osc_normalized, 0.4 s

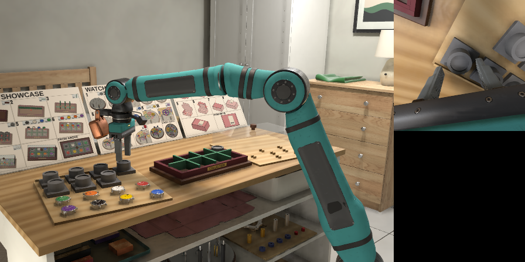R 856 63 71, 0 0 -100, -18 98 0, 59. Base. Camera 47 1175 485, 42 -88 -23, -90 -43 1

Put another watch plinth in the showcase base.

[0.001, -0.007, -0.109, 0.000, 0.000, 0.000, -0.07, 0.000, 0.000, 0.000]
